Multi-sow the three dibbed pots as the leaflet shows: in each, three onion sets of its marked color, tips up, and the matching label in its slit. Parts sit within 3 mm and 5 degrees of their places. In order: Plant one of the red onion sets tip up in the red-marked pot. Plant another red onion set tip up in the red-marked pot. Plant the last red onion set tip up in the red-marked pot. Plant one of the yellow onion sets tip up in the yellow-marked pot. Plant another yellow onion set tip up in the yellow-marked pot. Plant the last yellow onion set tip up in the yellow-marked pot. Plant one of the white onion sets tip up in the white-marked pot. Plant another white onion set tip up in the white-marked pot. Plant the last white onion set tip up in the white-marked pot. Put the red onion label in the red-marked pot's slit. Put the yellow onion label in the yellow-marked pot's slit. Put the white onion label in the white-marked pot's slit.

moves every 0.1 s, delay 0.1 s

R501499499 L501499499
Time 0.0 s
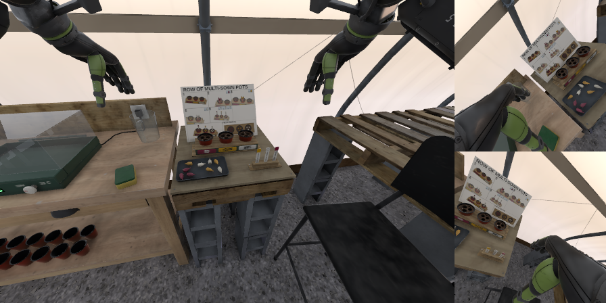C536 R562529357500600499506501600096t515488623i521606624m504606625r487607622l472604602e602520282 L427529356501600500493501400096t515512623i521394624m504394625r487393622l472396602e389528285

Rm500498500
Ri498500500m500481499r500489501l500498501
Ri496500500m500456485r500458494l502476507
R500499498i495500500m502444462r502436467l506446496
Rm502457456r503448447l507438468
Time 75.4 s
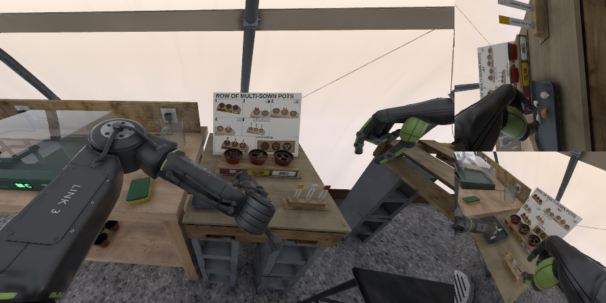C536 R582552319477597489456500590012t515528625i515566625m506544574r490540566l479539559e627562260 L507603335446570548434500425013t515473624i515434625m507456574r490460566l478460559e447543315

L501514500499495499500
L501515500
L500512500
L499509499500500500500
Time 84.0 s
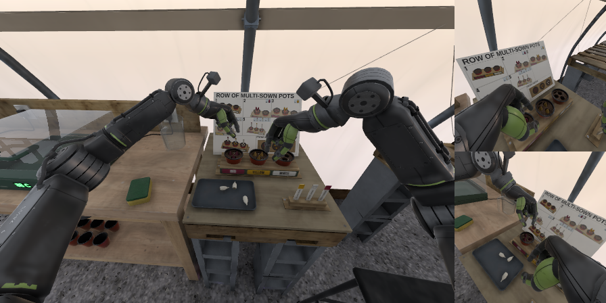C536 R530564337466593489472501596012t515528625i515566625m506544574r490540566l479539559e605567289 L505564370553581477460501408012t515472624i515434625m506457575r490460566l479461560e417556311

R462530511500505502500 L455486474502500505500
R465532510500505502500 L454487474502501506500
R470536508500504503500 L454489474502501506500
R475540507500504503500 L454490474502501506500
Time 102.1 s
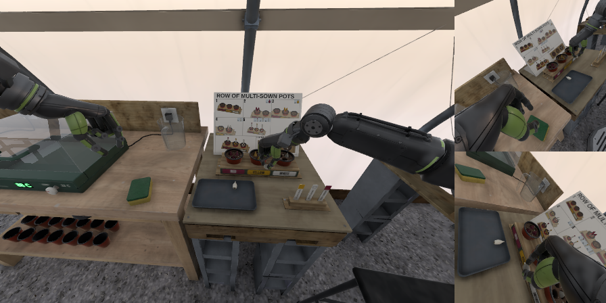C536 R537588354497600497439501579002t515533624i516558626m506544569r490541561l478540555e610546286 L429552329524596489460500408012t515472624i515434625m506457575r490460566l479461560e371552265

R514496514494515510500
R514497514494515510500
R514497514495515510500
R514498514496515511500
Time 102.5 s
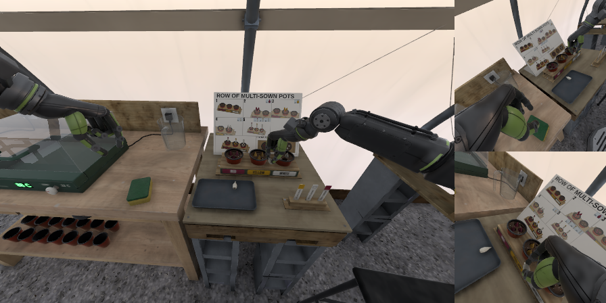C536 R543587360481598491458500591003t516533624i516557626m506544568r490541561l478540555e611547285 L429552329524596489460500408012t515472624i515434625m506457575r490460566l479461560e371552265

R514498514496515511500
R514498513496514511500
R514499513497514512500
R514500513498515512500
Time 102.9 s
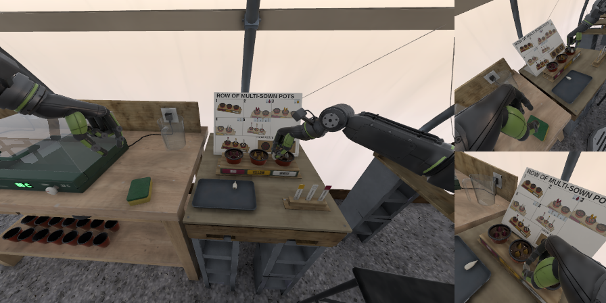C536 R548586365465593491476501597003t516533624i516557626m506544568r490541561l478540555e613550283 L429552329524596489460500408012t515472624i515434625m506457575r490460566l479461560e371552265

R514500513499515512500
R514500512500515512500e505503495
R513500512500515512500
R513501512501515512500
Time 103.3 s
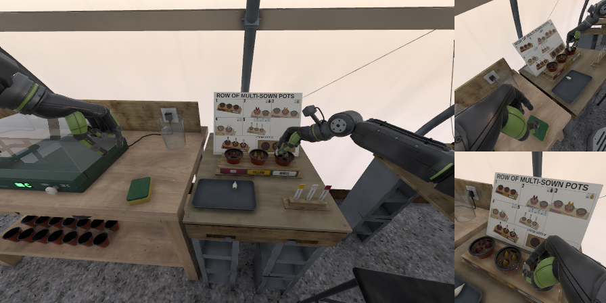C536 R554586372445584500501500600003t516533624i516557626m506544568r490541561l478540555e615552281 L429551329524596489460500408012t515472624i515434625m506457575r490460566l479461560e371552265

R513503511501514511500
R510504508502512509500
R506503505502510508500
R502502501501506505500
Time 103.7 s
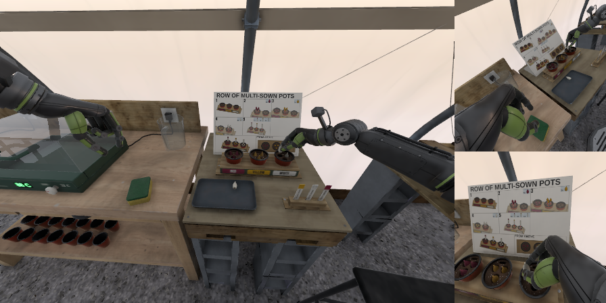C536 R559587378434574514520500598003t516533624i516557626m506544568r490541561l478540555e618555278 L429551329524596489460500408012t515472624i515434625m506457575r490460566l479461560e371552265

R500501500
R499499500500501500500
hold
hold
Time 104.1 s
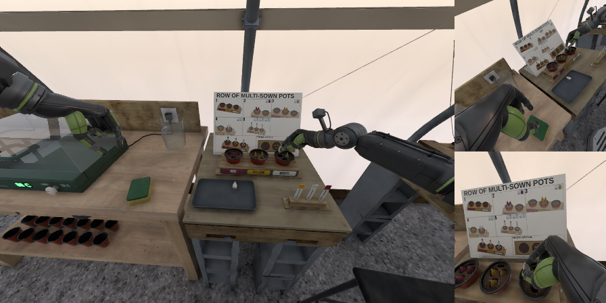C536 R559588378433572516524501597003t516533624i516557626m506544568r490541561l478540555e618556277 L429551329524596489460500408012t515472624i515434625m506457575r490460566l479461560e371552265

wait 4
R498498498
hold
R499499499
hold
R499500499
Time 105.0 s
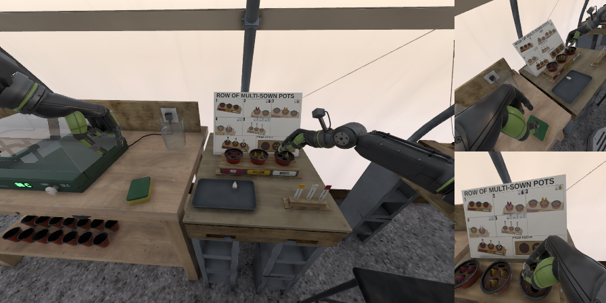C536 R559588378433572517524500597003t516533624i516557626m506544568r490541561l478540555e618556277 L429551329524596489460500408012t515472624i515434625m506457575r490460566l479461560e371552265

R501505498501500500500
R503511498502500500500
R502512499502500500500
R500510499
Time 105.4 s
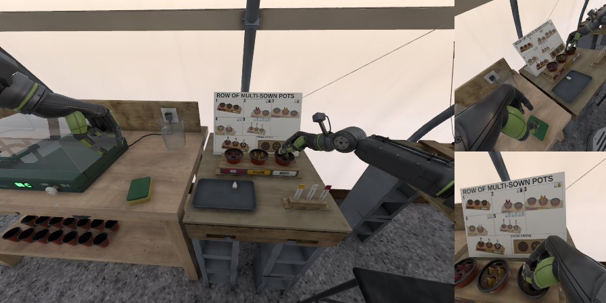C536 R560591378433572518524499597003t516533624i516557626m506544568r490541561l478540555e619557276 L429551329524596489460500408012t515472624i515434625m506457575r490460566l479461560e371552265

R499507499
R499505499
R498503499
R499502498
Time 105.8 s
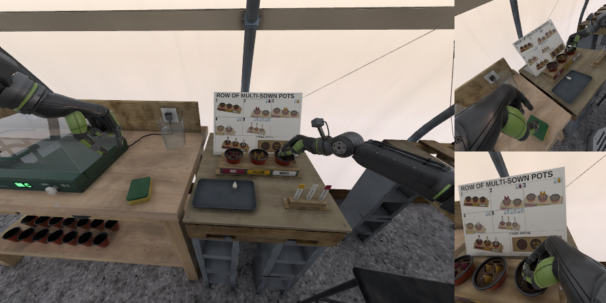C536 R560594378433572518524498597003t516533624i516557626m506544568r490541561l478540555e619559276 L429551329524596489460500408012t515472624i515434625m506457575r490460566l479461560e371552265

R499500498
hold
hold
Rt500502500i500497499
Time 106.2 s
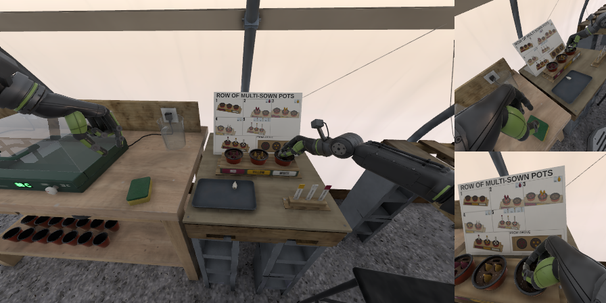C536 R560595378433572518524498597003t516533624i516557626m506544568r490541561l478540555e619559276 L429551329524596489460500408012t515472624i515434625m506457575r490460566l479461560e371552265

Rt501500500i500499500
Rt500498500i500502500
Rt500496500i500505500
Rt500495500i499508500m500500502r500500501l500500501
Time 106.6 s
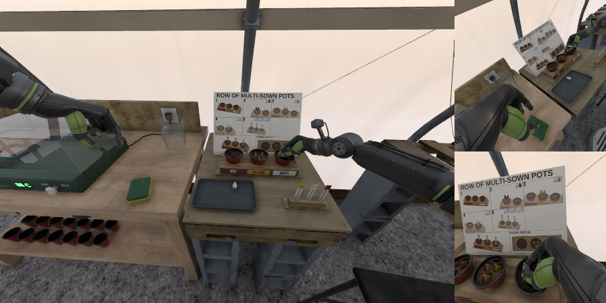C536 R560595378433572518524498597005t516531625i516558626m506544568r490541561l478540555e619559276 L429551329524596489460500408012t515472624i515434625m506457575r490460566l479461560e371552265

Ri499507500m500499503r500500502l500499502
Rt499500500i499504500m500499504l501499503
Rm500499503r500500502
R499497499m500500502r500500502
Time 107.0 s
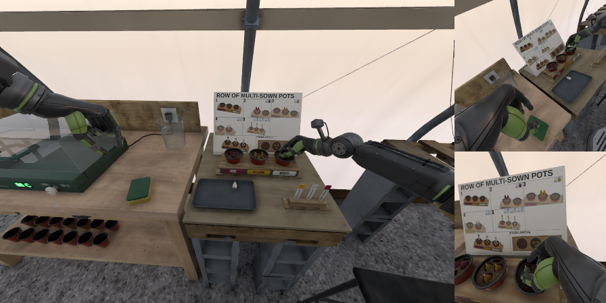C536 R560595378433572518524498597011t515528625i515565626m506543572r490541563l479539558e619559276 L429551329524596489460500408012t515472624i515434625m506457575r490460566l479461560e371552265

R499493499t500501500i500499500m500500502r500500502l500500502
R499488499
R499484499r500500501l500500501
R497485498500497499500t500499500i500501500
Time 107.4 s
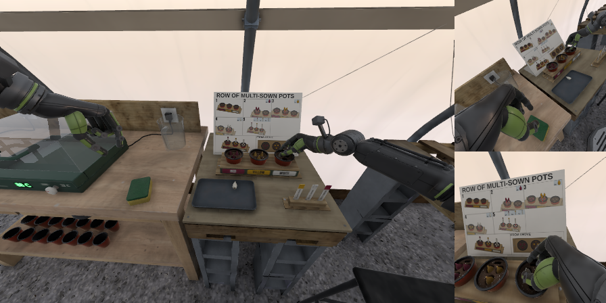C536 R560591378433572518524498597010t515529625i515565626m506543574r490541565l479539560e619558276 L429551329524596489460500408012t515472624i515434625m506457575r490460566l479461560e371552265

R494489497499493497500
R488493495499488495500
R483494493500485493500e491497512
R480496492500484492500e489496514
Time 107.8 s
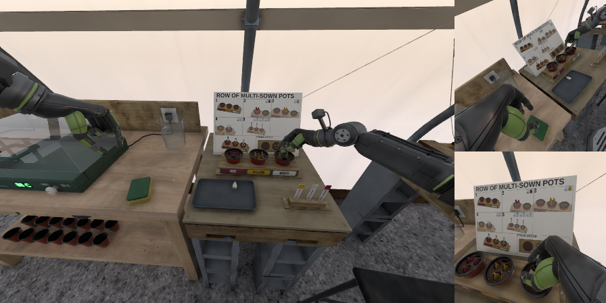C536 R557588376435575509511498599011t515528625i515566626m506543574r490541565l479539560e618557278 L429551329524596489460500408012t515472624i515434625m506457575r490460566l479461560e371552265

R479496491500483492500e488496514 Le500498499
R478498490500483492500
R479498490501483492500
R479497491502483492500
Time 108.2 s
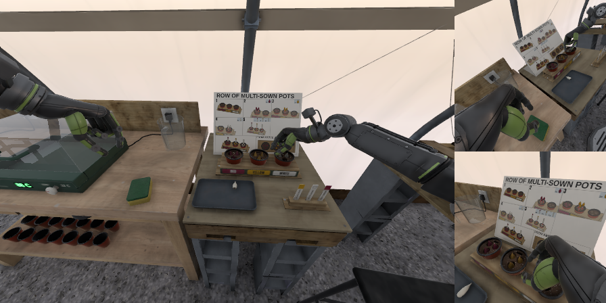C536 R548587372444583493486499599011t515528625i515566626m506543574r490541565l479539560e613556283 L429552329524596489460500408012t515472624i515434625m506457575r490460566l479461560e371552264

R478499490502483492500
R478499490502483493500
R479500490502484493500
R478501489503484493500
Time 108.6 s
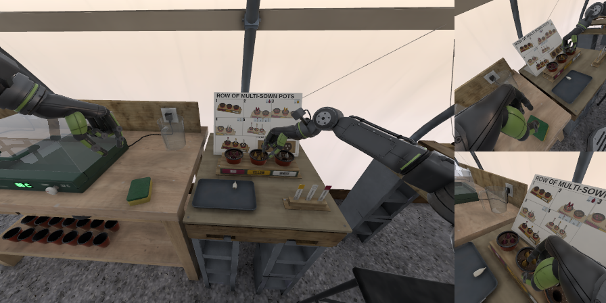C536 R540587368457588483461499592011t515528625i515566626m506543574r490541565l479539560e608555288 L429552329524596489460500408012t515472624i515434625m506457575r490460566l479461560e371552264

R478501489504483493500
R479501490504483493500
R479502490504483494500e485497510
R478503489505483494500
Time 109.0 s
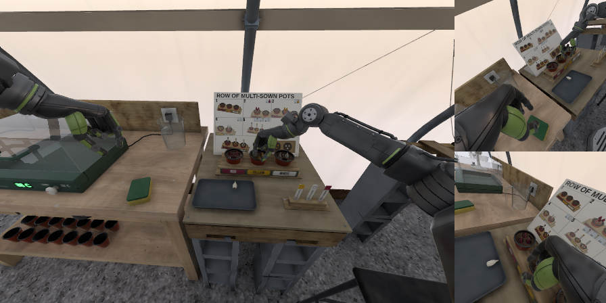C536 R531588364471593479439499579011t515528625i515566626m506543574r490541565l479539560e602555293 L429552329524596489460500408012t515472624i515434625m506457575r490460566l479461560e371552264

R479504489506483494500
R480504489506483495500
R480505488506483495500
R480506488506483495500
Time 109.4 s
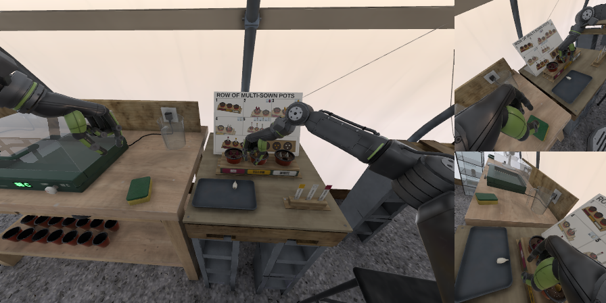C536 R523590360484597481421499561011t515528625i515566626m506543574r490541565l479539560e597554297 L429551329524596489460500408012t515472624i515434625m506457575r490460566l479461560e371552265

R480507489506483496500
R481509490506483497500
R482510490507484497500
R485513490507484497500
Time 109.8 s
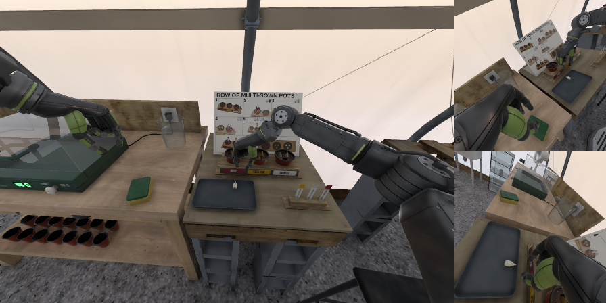C536 R516593357493599486409499542011t515528625i515566626m506543574r490541565l479539560e591555300 L429551329524596489460500408012t515472624i515434625m506457575r490460566l479461560e371552265

R487516491507483497500e489506505
R491515493507484498500e493505503
R495511496506487499500
R499508497504491500500
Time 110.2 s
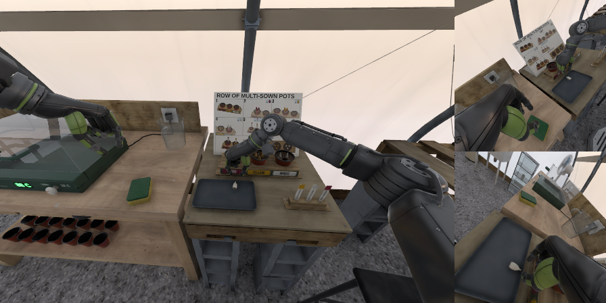C536 R510600354499600496402500518011t515528625i515566626m506543574r490541565l479539560e588558302 L429551329524596489460500408012t515472624i515434625m506457575r490460566l479461560e371552264

R500503499502495500500
R500501499
hold
hold
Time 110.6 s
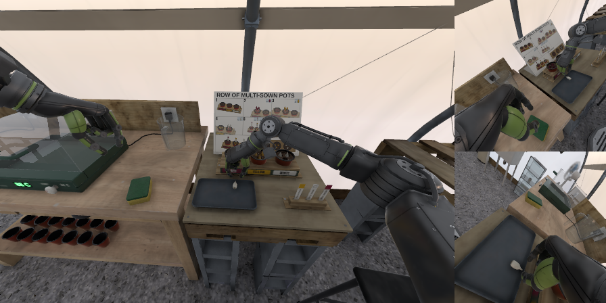C536 R510602354500600500400500509011t515528625i515566626m506543574r490541565l479539560e587559302 L429551329524596489460500408012t515472624i515434625m506457575r490460566l479461560e371551265

hold
hold
hold
R501499499
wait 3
R498508493500502500500
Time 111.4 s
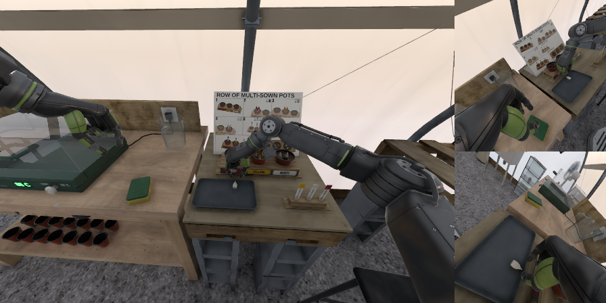C536 R510602354500600500400500509011t515528625i515566626m506543574r490541565l479539560e587559302 L429551329524596489460500408012t515472624i515434625m506457575r490460566l479461560e371551265

R496515488500504501500
R498516490
R500513496
R500509499
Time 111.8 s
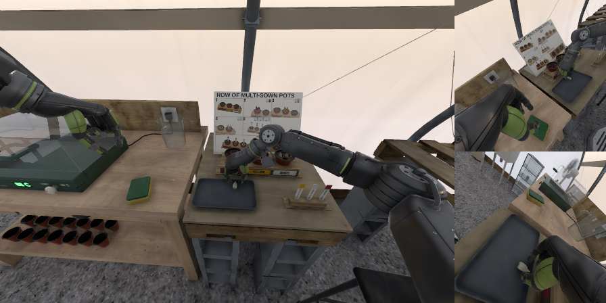C536 R509608351499600500401499513011t515528625i515566626m506543574r490541565l479539560e589562301 L429551329524596489460500408012t515472624i515434625m506457575r490460566l479461560e371551265

R499505499
hold
hold
R500499499t500506500i500493500
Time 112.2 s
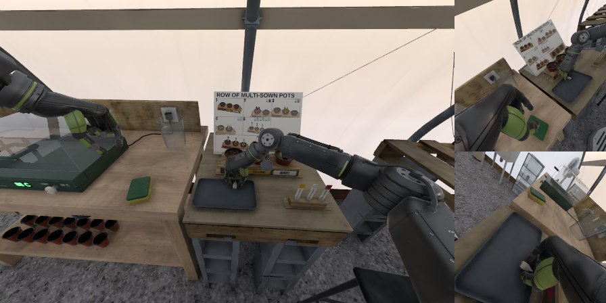C536 R509610351499600499401499513011t515528625i515566626m506543574r490541565l479539560e589563301 L429551329524596489460500408012t515472624i515434625m506457575r490460566l479461560e371551265

hold
Rt500506500i500493500
Rt500505500i500495500
Rt501504499i501494498m500500499l500500499
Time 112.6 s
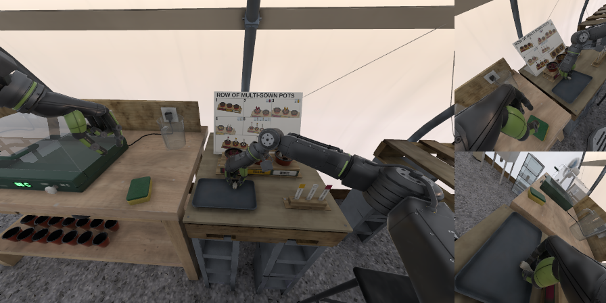C536 R509610351499600500401499513004t515533625i515560626m506543574r490541565l479539560e589563301 L429551329524596489460500408012t515472624i515434625m506457575r490460566l479461560e371551265

Rt501504498m500500497r500500498l500500498
Rt501507498i502492498r500500497l500500497
Rm500500497
Rm500500497r499500497l501501498
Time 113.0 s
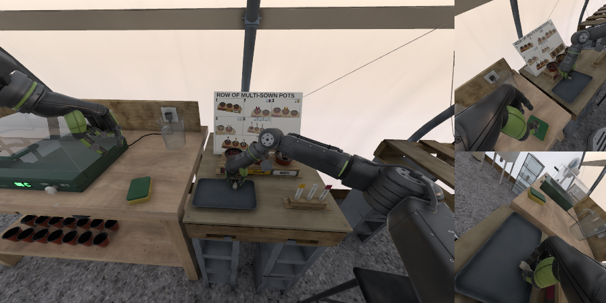C536 R509610351499600500401499513003t515533625i516559626m506543572r490541563l478539557e589563301 L429551329524596489460500408012t515472624i515434625m506457575r490460566l479461560e371551265

Ri500492498
Rl500501499
R500499499i500493498l500500499
R500494499t500506499i501494498
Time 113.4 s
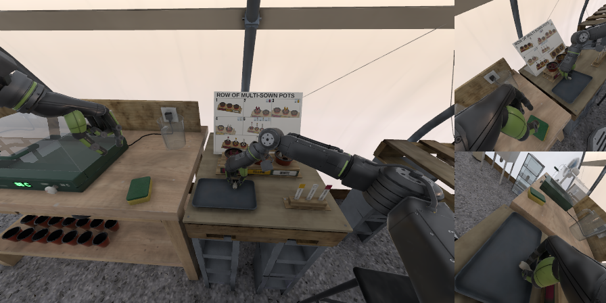C536 R509610351499600500401499513002t515533625i516558627m506543569r490541561l479540556e589563301 L429551329524596489460500408012t515472624i515434625m506457575r490460566l479461560e371552265

R500489499500501500500t500505499m500500501r500500501l501500500
R500490498500505500500i501495499l501500501
R500495497500510500500i501496499m500500502r500500502
R500498496501514500500l500499502
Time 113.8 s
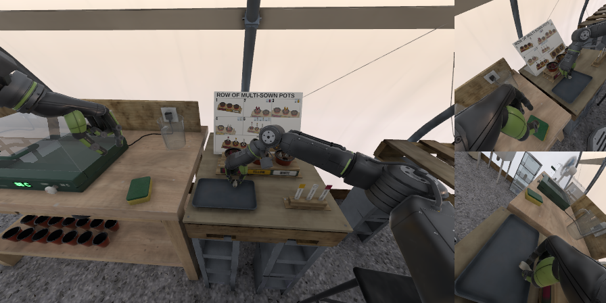C536 R509607350499600499402499518003t515533625i516558627m506543570r490541562l479540556e590562301 L429551329524596489460500408012t515472624i515434625m506457575r490460566l479461560e371551265

R500498496501516500500t501505499
R500499495500517500500m500500501r500500501e508489496
R500499495500517500500t501504499m500500501r500500501
R500499495500517500500
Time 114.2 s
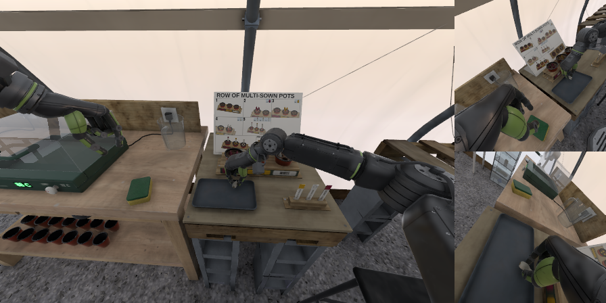C536 R509607349499600500409500541003t515533625i516558627m506543571r490540563l478539558e593559299 L429551329524596489460500408012t515472624i515434625m506457575r490460566l479461560e371552265

R500499495500517500500m500500501r500500501
R500498495500517500500i500496499l501500501
R499499495500517500500
R499499496500515500500
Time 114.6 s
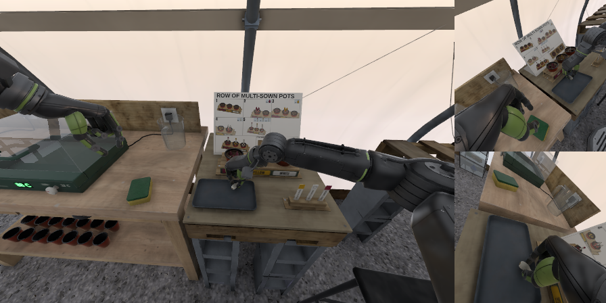C536 R509607347500600500422500563003t515533625i516559627m506543572r490540564l479539558e595556298 L429552329524596489460500408012t515472624i515434625m506457575r490460566l479461560e371552264

R500500496500512500500
R500504497500507500500
R500508498
R500509499
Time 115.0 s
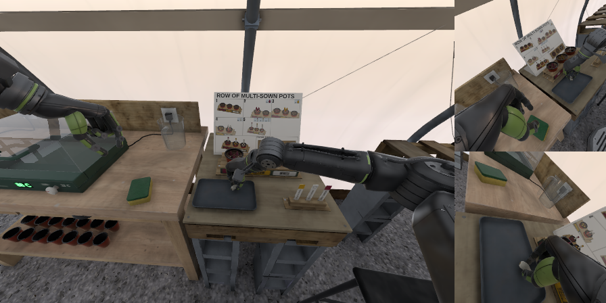C536 R509608347500600500432500574003t515533625i516559627m506543572r490540565l479539559e595555298 L429552329524596489460500408012t515472624i515434625m506457575r490460566l479461560e371552264

R500505499
R500502499
hold
hold
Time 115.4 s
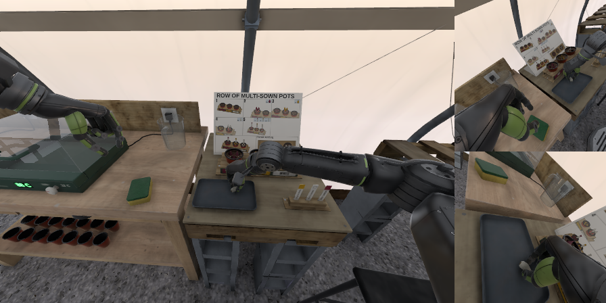C536 R509610347500600500432500573003t515533625i516559627m506543572r490540565l479539559e595556298 L429552329524596489460500408012t515472624i515434625m506457575r490460566l479461560e371552264

Rt500503499i501497499
Rt500501500i500499500
Rt500499500i500501500
Rt500497500i499503500
Rt500495500i499505500
Rt500492500i499510499m500500501r500500501
Rt500496500i500506499l500500501
